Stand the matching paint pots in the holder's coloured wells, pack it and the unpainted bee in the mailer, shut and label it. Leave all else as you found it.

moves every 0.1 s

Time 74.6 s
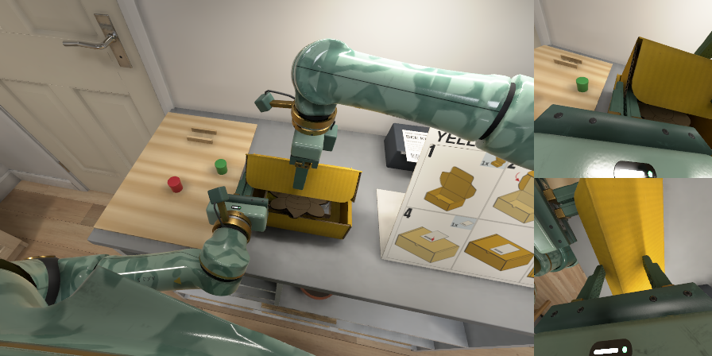C555 R520606326500600500521501598066e579545284 L494616331517520596599496484002e412607271 E520554

hold
R501501501501500499486
hold
hold
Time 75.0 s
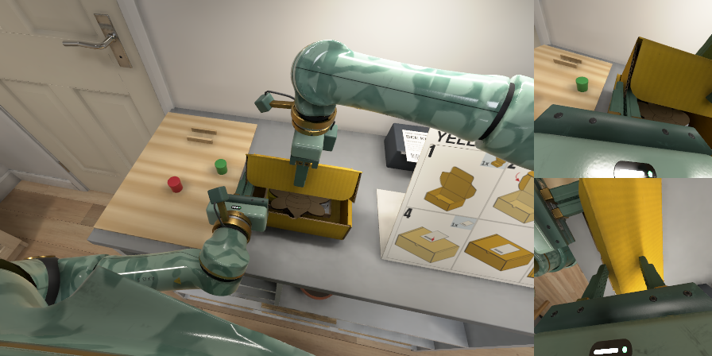C555 R521606327500600500521500598055e579545284 L494616331517520596599495484002e412607271 E520554

hold
hold
R499501500500500500497
hold
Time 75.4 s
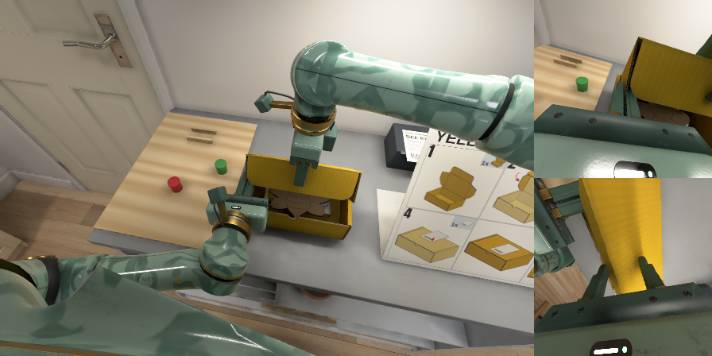C555 R520606327501600501521499598054e579545284 L494616331517520596599496484002e412607271 E520554

hold
hold
L500500500500499501514
hold
R499501499
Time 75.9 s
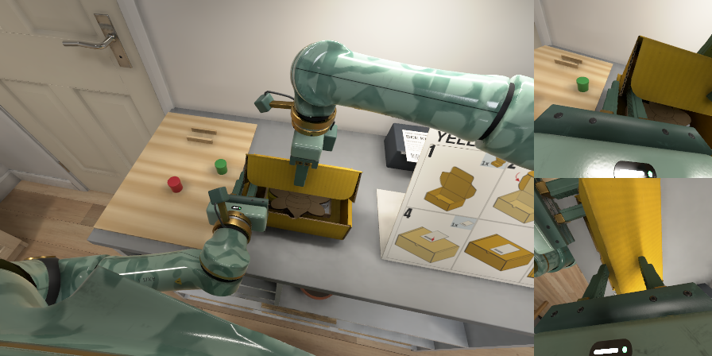C555 R521606327501600501521499598053e579545284 L494616331516520597599496484016e412607271 E520554

hold
L499499497
L498499492
L495499484
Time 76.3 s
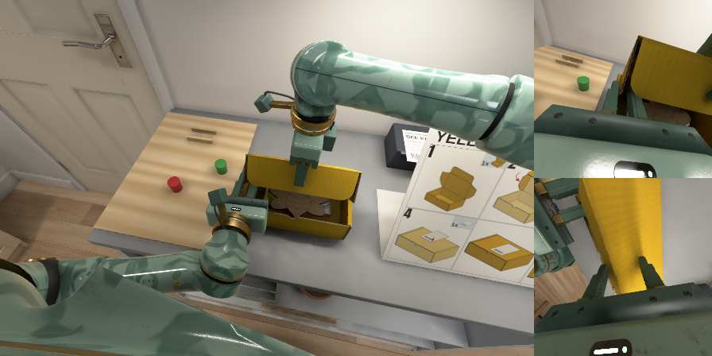C555 R520606327501600501521499598054e579544284 L493616330516521597599496484016e412607270 E520554

L490500476e490498489
L483500474500500500509e482493488
L475500477e474488488
R499501499 L469500484500500500509
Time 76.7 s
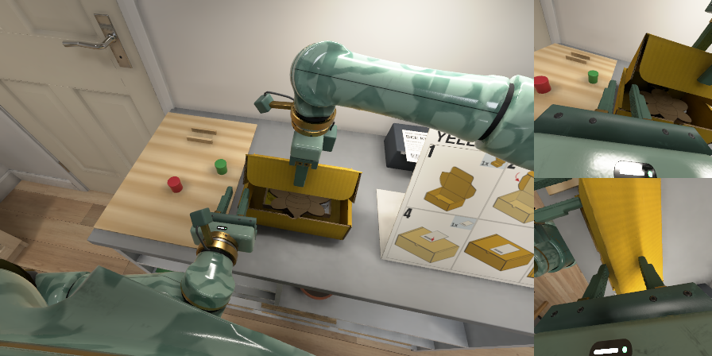C555 R520606327501600501521499598054e579545284 L486616320516521596599496484025e405604265 E520554

R499502498501500500500 L467500494
R499505497504500500496 L471500500500500500504
R498508495507500499509e507508497 L479500502
R498512493511500498490 L487499502
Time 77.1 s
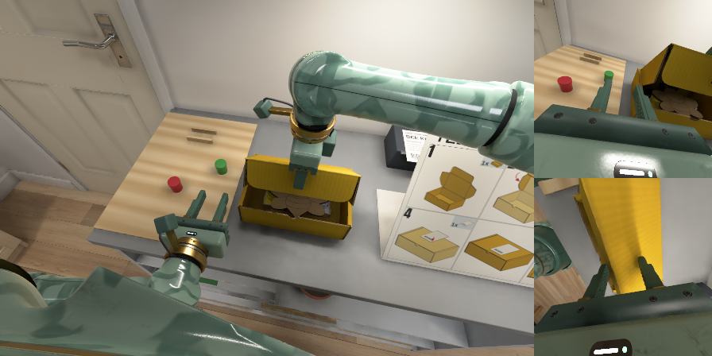C555 R520608326502600507521492597053e581546283 L474616319517521596599496484038e393596264 E520554

R498515493514500497509 L495499501
R498517492516500497500
R499518492517500497500
R499518493515500497500
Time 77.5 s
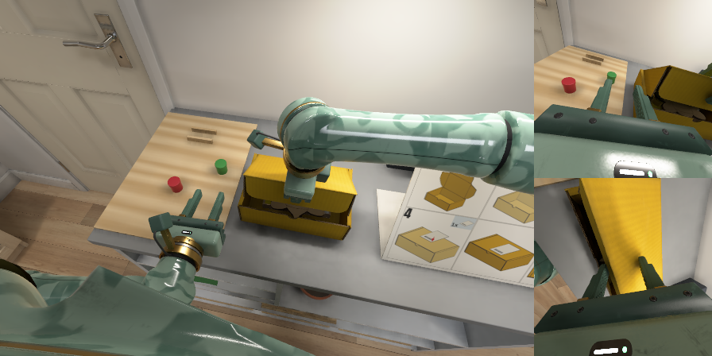C555 R519614323506595531520468593054e584549282 L473616319516521596599496484038e392595264 E520554

R500516495513501497500 L500500500
R500512497510501498500
R500509498507500498500
R500505498504500499500
